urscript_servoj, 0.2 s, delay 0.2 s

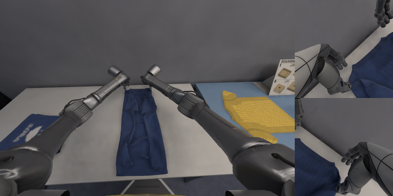R joints 64 9 -50 47 30 -60 44, 842 -19 61, -3 0 -100, 100 9 -3, 63, tips 12 12 134, 25 91 136, 7 91 136, -12 91 132. L joints 53 25 -41 63 35 -62 30, 834 186 59, -3 0 -100, -99 14 3, 44, tips 14 -21 134, 25 -81 136, 6 -81 135, -11 -81 132. Torso joints 745. Base. Head 0 46. Camera 138 1 644, 69 0 -72, 0 -100 0
servoj([1.1109, 0.1586, -0.8779, 0.8229, 0.5302, -1.0468, 0.7717]) # right
rq_move(100) # right
set_thumb([0.012, 0.012, 0.134]) # right
set_index([0.025, 0.091, 0.136]) # right
set_middle([0.007, 0.091, 0.136]) # right
set_ring([-0.012, 0.091, 0.132]) # right
servoj([0.9304, 0.4370, -0.7136, 1.0996, 0.6089, -1.0798, 0.5209]) # left
rq_move(147) # left
set_thumb([0.014, -0.021, 0.134]) # left
set_index([0.025, -0.081, 0.136]) # left
set_middle([0.006, -0.081, 0.135]) # left
set_ring([-0.011, -0.081, 0.132]) # left
set_torso([0.745])
set_base([0.000, 0.000, 0.0000])
set_head([0.0015, 0.8041])

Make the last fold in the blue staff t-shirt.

servoj([1.1201, 0.1200, -0.8917, 0.7247, 0.5253, -0.9954, 0.7792]) # right
set_thumb([0.013, 0.011, 0.134]) # right
servoj([0.9313, 0.4149, -0.7249, 1.0423, 0.6034, -1.0407, 0.5065]) # left
rq_move(146) # left
set_ring([-0.011, -0.082, 0.132]) # left
set_head([0.0026, 0.8042])
